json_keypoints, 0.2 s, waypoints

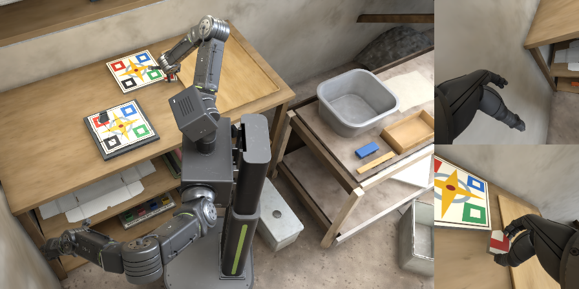R 203 -604 68, -1 -1 -100, -14 -99 1, 36, tips 12 12 104, 20 63 105, 5 60 105, -8 35 47, -18 35 43. L 519 269 110, 0 -1 -100, -98 18 0, 79, tips 13 7 104, 20 -85 106, 5 -85 105, -8 -34 55, -18 -33 50. Base. Camera 93 832 1492, -6 -59 -80, -100 1 6
{"right": {"points": [204.3, -602.7, 188.1, 207.2, -575.8, 67.9, 199.2, -631.5, 68.4], "thumb": [12.2, 12.4, 104.3], "index": [20.2, 62.7, 105.3], "middle": [5.3, 59.8, 105.3], "ring": [-8.2, 35.5, 47.4], "little": [-18.3, 34.7, 43.2]}, "left": {"points": [518.7, 269.5, 230.4, 469.9, 277.5, 110.4, 567.4, 259.9, 110.5], "thumb": [13.0, 6.9, 104.4], "index": [19.7, -84.7, 105.6], "middle": [5.5, -84.9, 105.4], "ring": [-8.2, -33.9, 55.5], "little": [-17.6, -33.3, 50.0]}, "base": [0.0, 0.0, 0.000]}

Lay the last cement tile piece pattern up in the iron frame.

{"right": {"points": [262.0, -571.0, 188.4, 257.0, -550.5, 68.5, 265.9, -590.9, 68.4], "thumb": [13.3, 27.9, 101.9], "index": [19.6, 55.3, 103.2], "middle": [5.0, 51.8, 102.9], "ring": [-8.3, 35.6, 47.2], "little": [-17.7, 34.0, 43.8]}, "left": {"points": [518.7, 269.4, 230.5, 469.9, 277.3, 110.5, 567.3, 259.7, 110.5], "thumb": [12.9, 7.4, 104.3], "index": [19.6, -83.8, 105.6], "middle": [5.5, -84.7, 105.4], "ring": [-8.2, -34.0, 54.9], "little": [-18.2, -33.4, 49.3]}, "base": [0.1, 0.0, 0.000]}
